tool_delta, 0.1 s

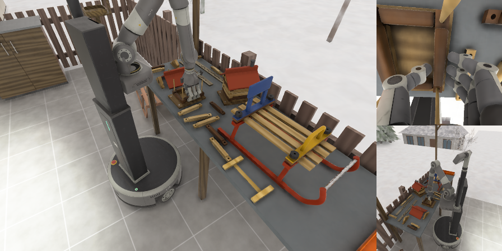R 0 807 1128, 2 100 -2, 53 -2 -85, 30, tips 0 -28 176, 30 26 178, 0 25 178, -30 26 178. Base. Camera 867, -1 69 72, 100 2 0

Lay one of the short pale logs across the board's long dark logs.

R503500472500500499500t500500500i500500500m500500500r500500500
